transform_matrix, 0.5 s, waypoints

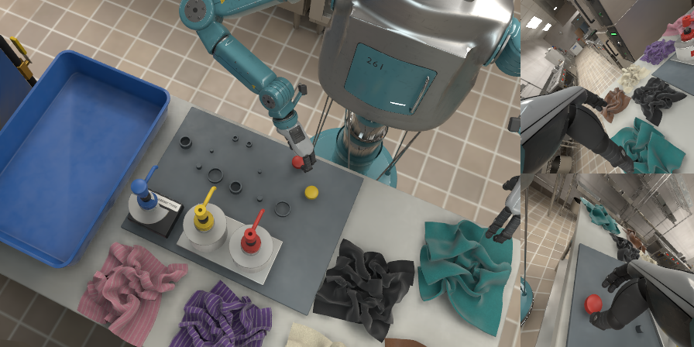R 322 -138 965, 0 0 -100, 54 84 0, 51, tips 15 14 124, 24 79 125, 6 80 125. L 381 318 1243, 0 0 -100, -100 0 0, 96, tips 15 12 123, 21 -106 124, 4 -106 125. Base. Camera 868 -6 2198, -34 -16 -93, -43 90 0
right matrix: -0.843 0.538 -0.004 0.322 0.538 0.843 0.001 -0.138 0.004 -0.001 -1.000 0.965; gripper: 0.051; thumb: 0.015 0.014 0.124; index: 0.024 0.079 0.125; middle: 0.006 0.080 0.125
left matrix: 0.000 -1.000 0.000 0.381 -1.000 0.000 0.000 0.318 0.000 0.000 -1.000 1.243; gripper: 0.096; thumb: 0.015 0.012 0.123; index: 0.021 -0.106 0.124; middle: 0.004 -0.106 0.125
base: 0.000 0.000 0.000

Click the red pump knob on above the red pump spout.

right matrix: -0.843 0.538 -0.005 0.322 0.538 0.843 0.001 -0.138 0.004 -0.002 -1.000 0.933
left matrix: 0.001 -1.000 0.000 0.381 -1.000 -0.001 0.000 0.318 0.000 0.000 -1.000 1.243
